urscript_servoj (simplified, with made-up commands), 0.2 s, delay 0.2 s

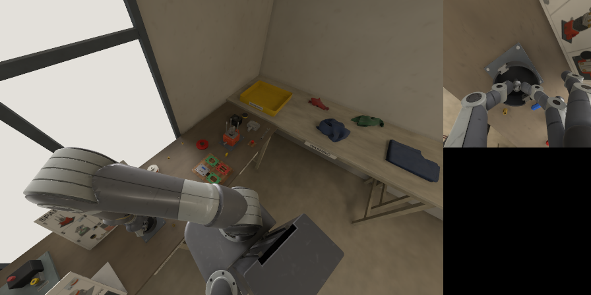R joints -54 50 -4 114 0 15 68, 377 362 883, 6 1 -100, 91 -40 5, 13, tips 0 -20 175, 30 96 176, 0 16 177, -30 95 176. Torso joints 924. Base. Camera 0 113 1785, 48 -35 -80, -59 -81 0
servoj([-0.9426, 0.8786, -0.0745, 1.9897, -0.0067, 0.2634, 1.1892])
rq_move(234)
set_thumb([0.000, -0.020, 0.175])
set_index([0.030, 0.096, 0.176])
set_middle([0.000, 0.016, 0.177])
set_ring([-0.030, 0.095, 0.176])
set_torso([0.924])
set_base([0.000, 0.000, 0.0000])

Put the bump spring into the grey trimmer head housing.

servoj([-0.9416, 0.8952, -0.0730, 1.9845, -0.0017, 0.2489, 1.1923])
rq_move(255)
set_thumb([0.000, -0.012, 0.172])
set_middle([0.000, 0.004, 0.172])
set_base([0.000, 0.000, -0.0001])
